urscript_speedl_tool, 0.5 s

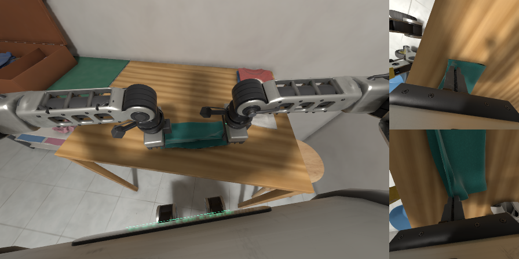R 110 394 245, -2 99 15, -6 -15 99, 3. L -115 395 232, -2 99 16, -14 -17 98, 4. Base. Head -8 55. Camera 443, 0 82 57, 100 0 0

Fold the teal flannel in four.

speedl(in_tool([0.004, 0.085, -0.014, -0.25, 0.00, 0.00]), a=5) # right
rq_move(255) # right
speedl(in_tool([-0.001, 0.084, -0.013, -0.25, 0.00, -0.01]), a=5) # left
rq_move(247) # left
set_base([0.000, 0.000, 0.000])
set_head([0.00, 0.00])
